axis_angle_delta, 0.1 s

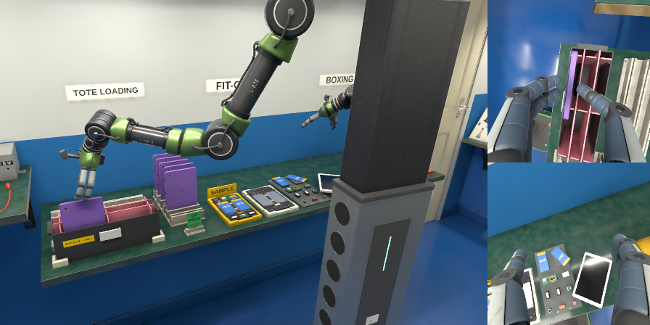R 556 -242 1118, 65 -4 -76, -13 -99 -5, 126, tips 0 -75 146, 12 74 147, -12 74 147. L 307 773 1041, -19 32 -93, 98 16 -15, 23, tips 0 21 145, 12 -19 146, -12 -19 147. Base. Camera -756 679 1542, 86 -36 -37, -37 -93 3

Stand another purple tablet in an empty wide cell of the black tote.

right position: 0.0 0.0 0.0
left position: 0.9 -2.2 2.0; rotation: -0.70 0.70 0.13 0.1; gripper: 2.3; thumb: 0.0 0.0 0.0; index: 0.0 0.0 0.0; middle: 0.0 -0.1 0.0
base: 0.0 0.0 0.0
